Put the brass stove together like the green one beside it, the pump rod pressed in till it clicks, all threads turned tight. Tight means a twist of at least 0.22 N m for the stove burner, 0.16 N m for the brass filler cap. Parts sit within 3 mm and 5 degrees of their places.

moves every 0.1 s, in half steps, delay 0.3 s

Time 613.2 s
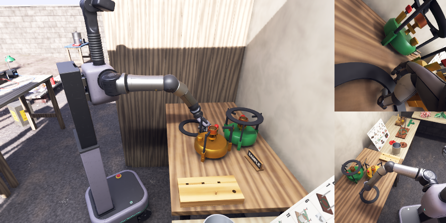C528 R558675495500600501578500438027t513512591i513566592m505536562r492534556e499581469

hold
R498514500
hold
hold
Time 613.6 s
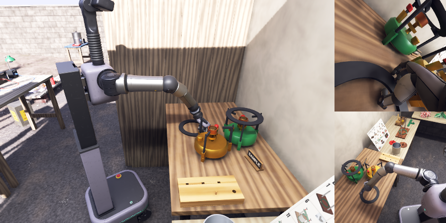C528 R558675495501600501578500437027t513512590i513566591m505536562r492534556e499582470

Rt500505500i500495501
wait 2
Ri501495501
hold
Rt501500501i501495501
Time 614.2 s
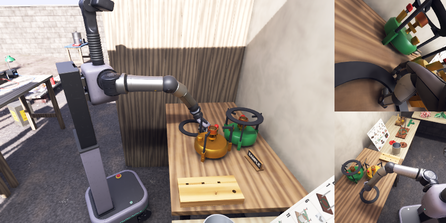C528 R558676495501600501578500437023t513515590i513564591m505536562r492534556e499582470

Rt500496501
Ri500496501
Ri500496501
Ri500496501
Ri500496501
Ri500496501
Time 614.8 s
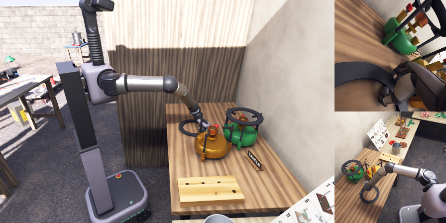C528 R558676495501600501578500437019t513516590i514559591m505536562r492534556e499582470

Ri500496501
Rt501509498i501491497m500500499r500500499
Rt503521493i504482490m500500497r500500497
Rt504529488i506477483
Ri505478485m500500497
Rt504529487i506475483m500500497r500500498
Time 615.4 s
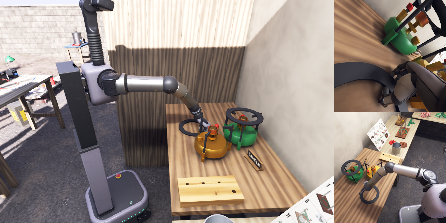C528 R558676495501600501578500437015t513518589i515554590m505536561r492534555e499582470

Rr500500498
Rm500500497r500500498
hold
Ri506474481m500500497r500500498
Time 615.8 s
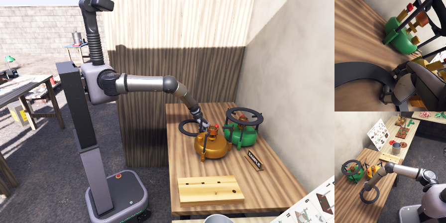C528 R558676495500600501578501437013t513520590i515555591m505536557r492534552e499582470

R498512500
R498500500497498497500
R498482500493498494500t504527485m500501499r500501498
R493456503487498485500
R488428506479500475500i506473479m500501499
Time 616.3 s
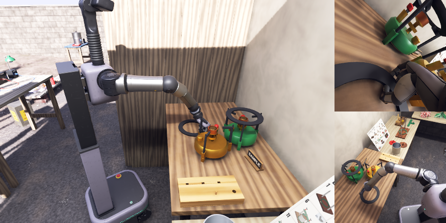C528 R558675496500600501578501437013t513521591i515556591m505536554r492534549e499581470

R481412512473500465500
R476410517470500462500r500501499
R472414522468500460500
R470418526467500458500
